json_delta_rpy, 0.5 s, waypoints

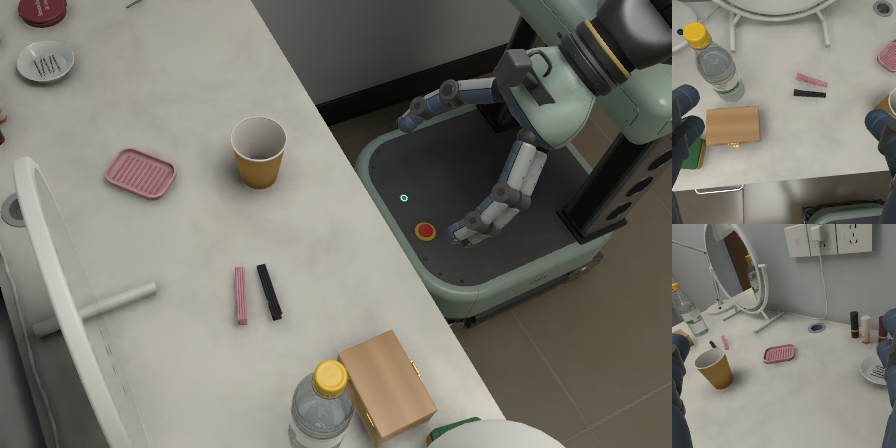R 604 -261 995, 69 72 -8, 70 -69 -19, 126, tips 0 -75 146, 12 74 147, -12 74 147. L 553 338 1062, 68 -8 -73, -13 -99 0, 113, tips 0 66 146, 12 -64 147, -12 -64 147. Camera 844 599 1566, -30 -42 -85, -89 45 9

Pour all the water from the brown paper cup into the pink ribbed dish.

{"left": {"position": {"x": 35.5, "y": -85.1, "z": -50.0}, "rotation": {"roll": 1.2, "pitch": 3.4, "yaw": -10.0}, "grip": 0.84, "thumb": {"thumb_x": 0.0, "thumb_y": -4.0, "thumb_z": -0.1}, "index": {"index_x": 0.0, "index_y": 3.7, "index_z": -0.1}, "middle": {"middle_x": 0.0, "middle_y": 3.7, "middle_z": -0.1}}}
